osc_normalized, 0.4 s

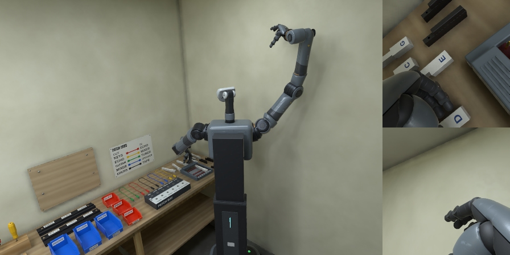R 187 -266 1941, 73 54 -42, 57 -14 81, 96, tips 17 -13 122, 29 106 123, 6 107 125, -18 107 121. L 502 469 886, -46 30 -83, -70 45 55, 32, tips 17 -23 124, 26 -71 125, 6 -71 124, -13 -41 60. Base. Camera -1454 -131 1916, 92 24 -32, 23 -97 -8

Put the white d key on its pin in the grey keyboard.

[0.000, 0.000, 0.000, 0.000, 0.000, 0.000, -1.00, 0.000, 0.000, 0.000, 0.000, 0.000, 0.000, 0.000, 0.000, 0.000, 0.000, 0.000, 0.000, -0.001, -0.002, 0.127, -0.006, -0.004, 0.000, 0.23, 0.000, 0.000, 0.000, 0.000, 0.000, 0.000, 0.000, 0.000, 0.000, 0.001, 0.006, 0.022, 0.000, 0.000, 0.000]
